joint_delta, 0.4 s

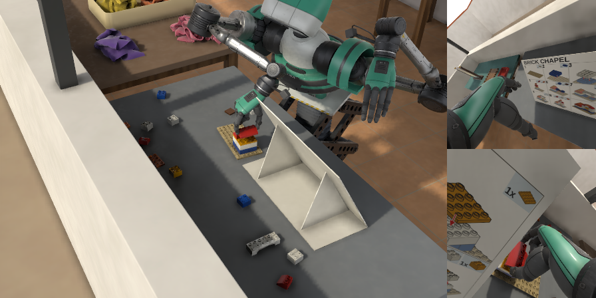R joints 134 11 -101 112 -100 95 -57, 462 44 102, 0 0 -100, 91 -41 0, 38, tips 15 10 124, 16 81 126, 6 45 63, -10 42 56, -22 42 51. L joints 53 93 21 116 88 -113 43, 390 423 337, 0 0 -100, -91 -42 0, 96, tips 15 12 123, 21 -106 124, 4 -106 125, -13 -107 122, -28 -104 102. Torso joints 109. Base. Camera 1584 971 1189, -57 -53 -63, -68 73 0

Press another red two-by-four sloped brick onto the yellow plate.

R496494495497497501509485t503536492i503464491m500500500r500500501l501500500 B500500500
